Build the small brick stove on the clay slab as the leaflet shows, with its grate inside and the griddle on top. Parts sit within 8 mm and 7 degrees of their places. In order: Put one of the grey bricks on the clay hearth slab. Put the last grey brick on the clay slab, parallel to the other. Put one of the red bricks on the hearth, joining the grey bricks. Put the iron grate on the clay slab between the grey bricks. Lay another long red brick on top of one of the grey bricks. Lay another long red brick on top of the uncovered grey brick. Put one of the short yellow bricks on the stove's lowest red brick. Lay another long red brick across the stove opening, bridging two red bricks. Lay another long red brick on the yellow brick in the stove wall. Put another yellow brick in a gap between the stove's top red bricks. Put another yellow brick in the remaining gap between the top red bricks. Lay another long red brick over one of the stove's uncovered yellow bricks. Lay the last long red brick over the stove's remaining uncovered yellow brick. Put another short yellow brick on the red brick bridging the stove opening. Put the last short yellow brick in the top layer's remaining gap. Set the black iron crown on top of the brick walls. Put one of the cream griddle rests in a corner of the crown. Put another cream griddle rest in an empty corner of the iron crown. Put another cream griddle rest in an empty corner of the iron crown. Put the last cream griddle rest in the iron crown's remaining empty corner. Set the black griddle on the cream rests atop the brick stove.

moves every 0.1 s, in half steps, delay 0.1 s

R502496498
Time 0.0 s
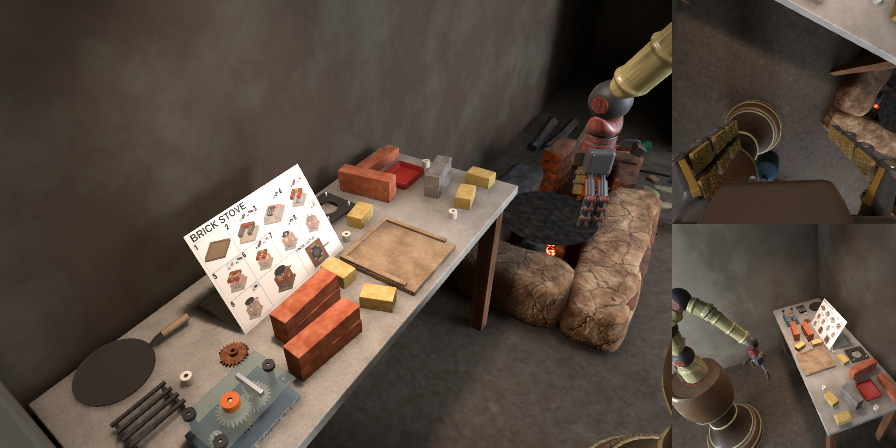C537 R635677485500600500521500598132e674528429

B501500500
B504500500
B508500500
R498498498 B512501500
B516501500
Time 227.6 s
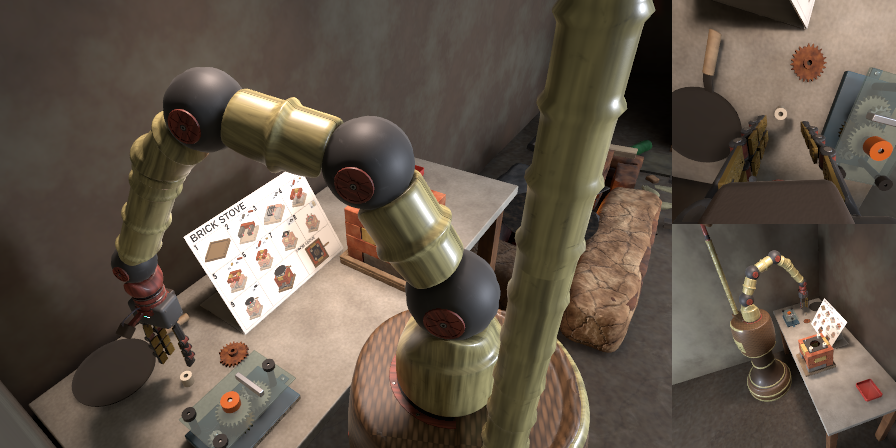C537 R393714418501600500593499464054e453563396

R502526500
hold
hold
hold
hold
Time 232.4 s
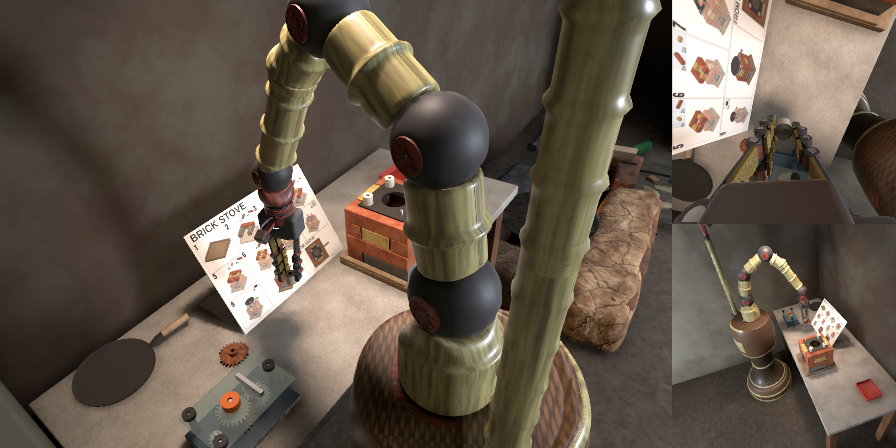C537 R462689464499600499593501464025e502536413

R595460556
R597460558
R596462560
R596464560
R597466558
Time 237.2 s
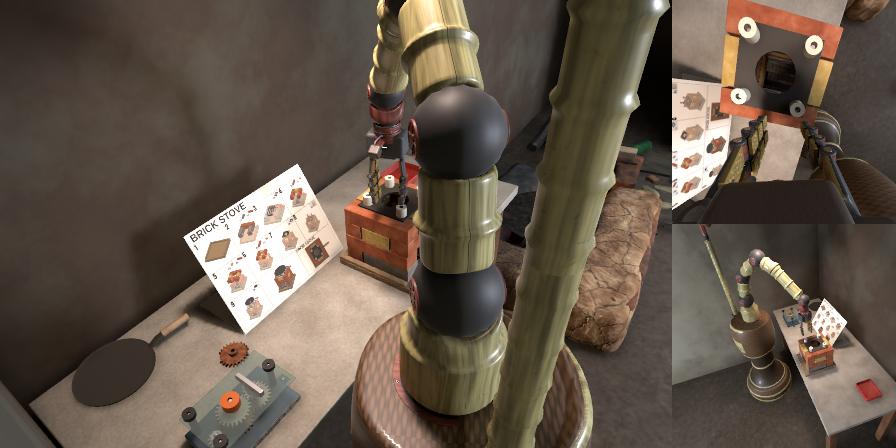C537 R518668503500600500592500460054e527532422

R399470467500506502500
R399474467498508502500
R397474467498508502500
R395476467500508502500
R395476467500508502500
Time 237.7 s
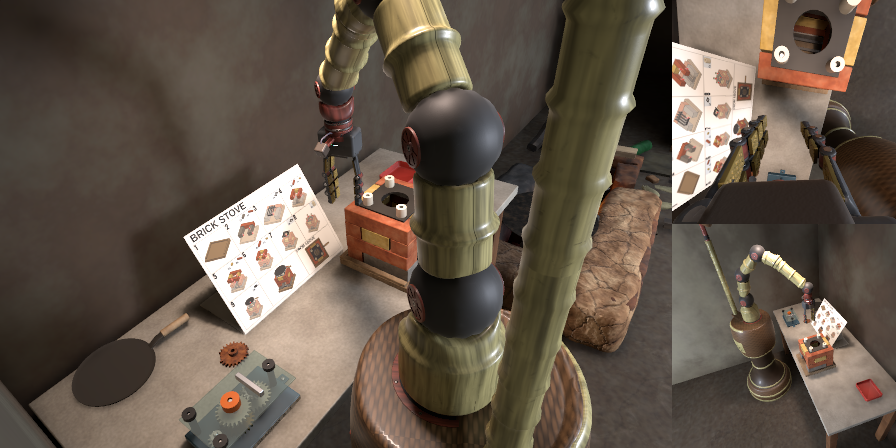C537 R487660494501600500589499454054e515529414

R395478465500508502500
R395482467500508502500
R395484467500508502500
R393484467500508502500
R393486467500508502500
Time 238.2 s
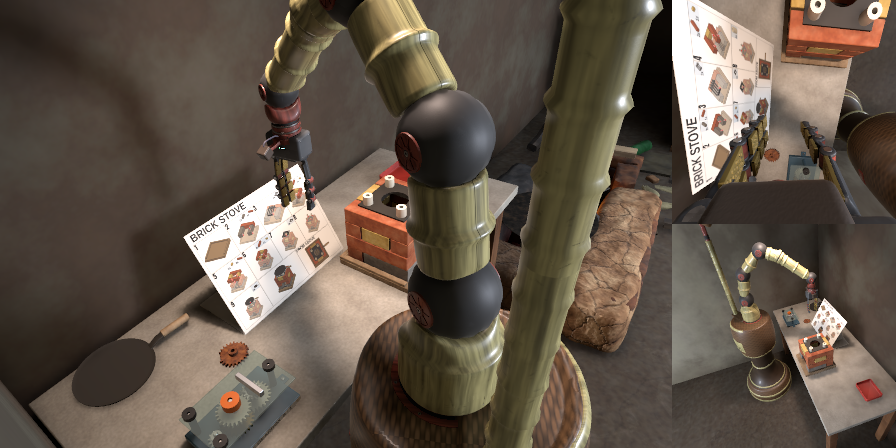C537 R462656486501600500585499448054e507529411

R395488467500508502500
R395492467500508502500
R395494467500508502500
R393496467500508502500
R393498467500508504500
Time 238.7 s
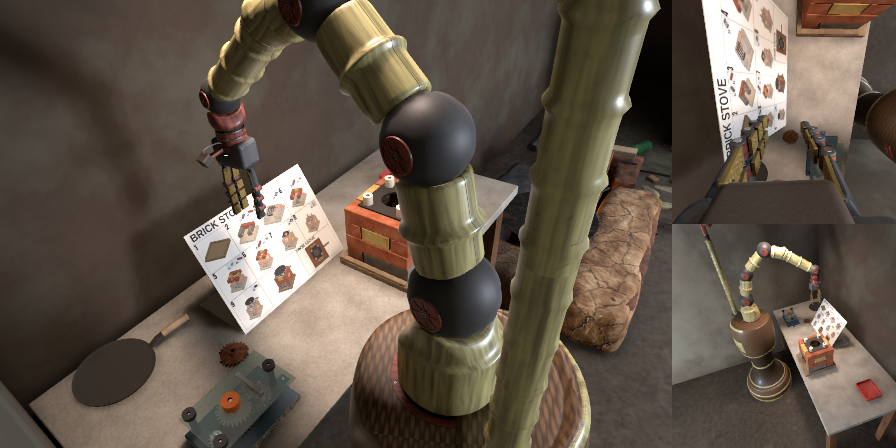C537 R434654478501600500581499442054e494532410

R395502465500508502500
R397504465500508502500
R395510467500508502500
R397518467500508502500
R397524467500508502500
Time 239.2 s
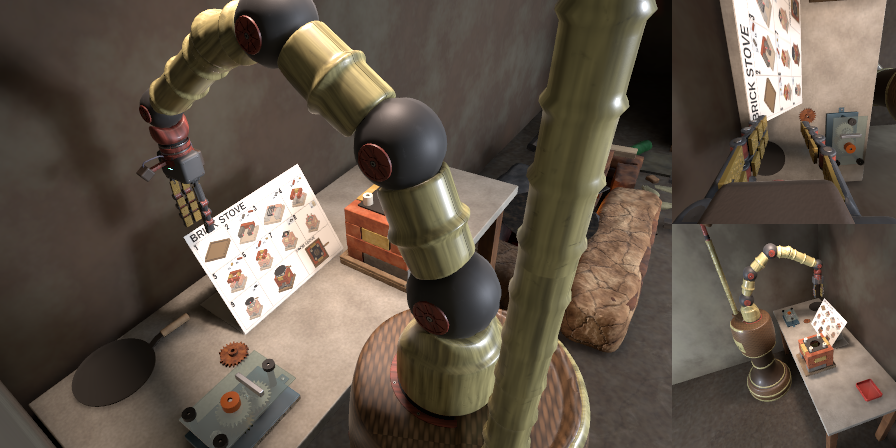C537 R405656469501600500577499436054e479540410

R401532468500508502500
R407544470500508504500
R415558471502506504500
R430574477502506502500
R450588483
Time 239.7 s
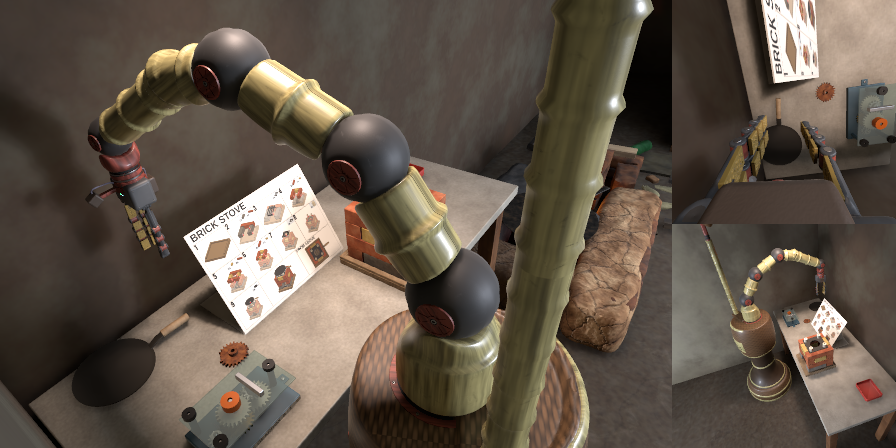C537 R377668461501600500572499430054e458558411

R471600489500502502500
R490608495
R502608498
R506604501
R504594500
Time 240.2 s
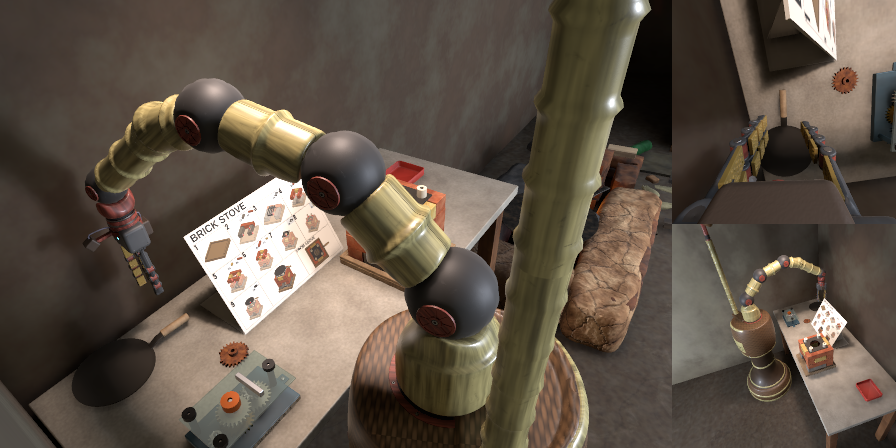C537 R371693459501600500571499429054e450571414

R506586499
R504572498
R504558498
R502538498
R502516498
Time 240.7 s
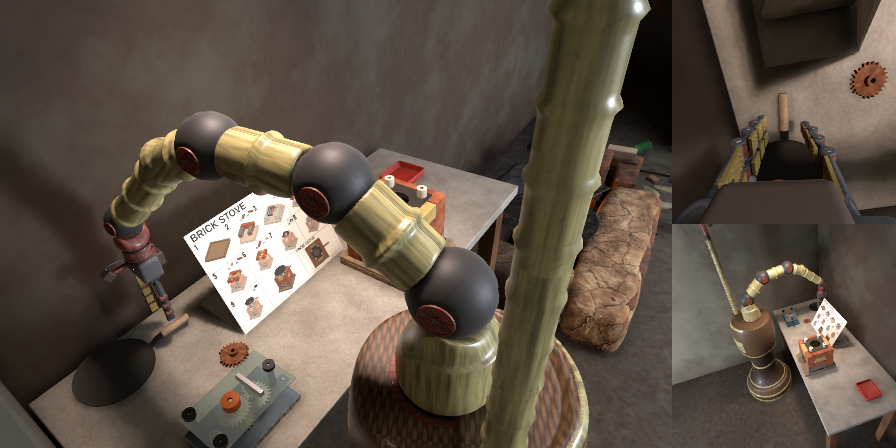C537 R371715459501600500571499429054e446584417

R502500498
hold
hold
hold
R500518498
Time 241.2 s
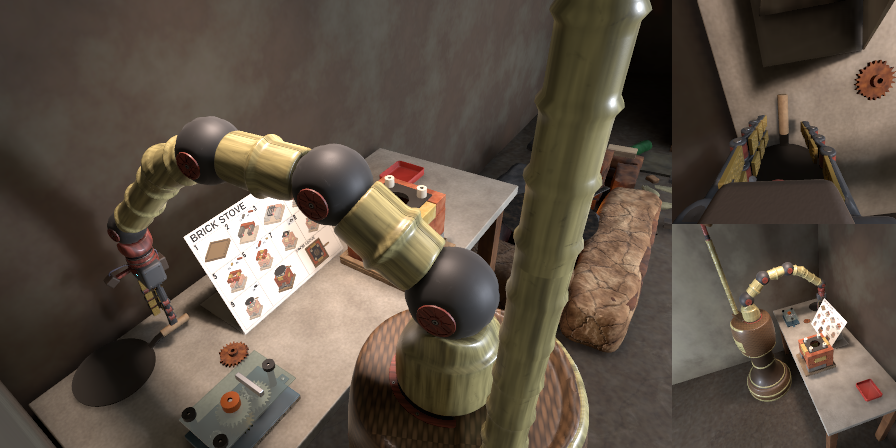C537 R372718459500600500571500429054e446585417

R500540500
R502552498
R500542500
R502532496
R504524496
